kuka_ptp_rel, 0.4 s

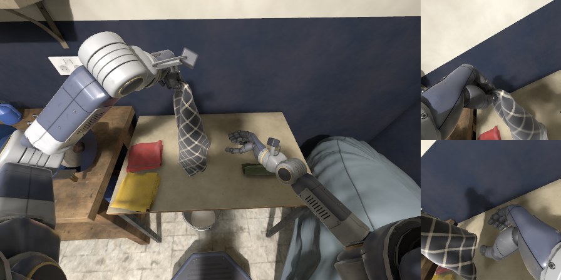R joints 83 40 -105 104 54 -20 59, 514 -104 998, 28 88 -38, 95 -30 0, 50, tips 15 14 124, 21 80 125, 4 79 125, -12 80 122, -28 82 110. L joints 28 81 -55 110 39 -92 62, 538 63 1242, 37 -21 -91, -93 0 -37, 0, tips 15 -39 125, 22 -51 126, 2 -47 126, -12 -47 122, -27 -49 110. Torso joints 647. Base. Head -3 50. Camera 111 -5 1504, 64 -3 -77, -5 -100 0

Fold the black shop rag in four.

R: PTP_REL {A1 -7.09, A2 14.41, A3 -5.79, A4 -3.81, A5 16.64, A6 13.36, A7 -2.64}
R: GRIP(50.3)
L: PTP_REL {A1 6.16, A2 -5.43, A3 1.40, A4 2.36, A5 4.50, A6 12.02, A7 -13.08}
